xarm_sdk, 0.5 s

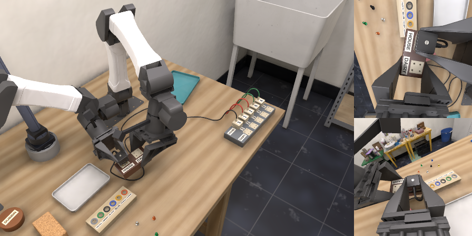R 314 64 136, 93 -18 -31, -23 -97 -12, 29. L 335 107 102, -1 -28 -96, -97 24 -6, 50. Camera 767 -289 789, -44 59 -68, 80 60 1
right.set_servo_cartesian([313.7, 64.5, 136.4, -158.9, -70.3, -33.5])
right.set_gripper_position(332)
left.set_servo_cartesian([334.6, 107.4, 102.4, -176.4, -15.6, -104.7])
left.set_gripper_position(563)

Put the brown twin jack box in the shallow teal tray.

right.set_servo_cartesian([314.8, 65.2, 133.7, -157.3, -70.4, -35.1])
right.set_gripper_position(218)
left.set_servo_cartesian([334.8, 108.6, 101.7, -176.5, -15.2, -104.6])
left.set_gripper_position(450)
